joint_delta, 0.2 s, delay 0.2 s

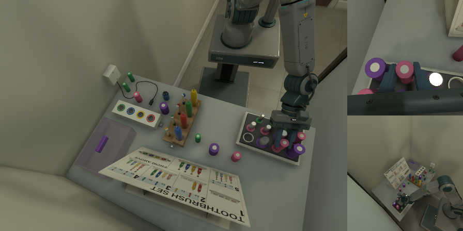R joints -10 31 19 113 -104 22 -66, 632 213 98, 68 7 -73, 9 -100 -1, 29. Torso joints 472. Camera 889 -54 775, -39 -20 -90, -24 96 -11

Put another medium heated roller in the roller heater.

R505517506505448510549490
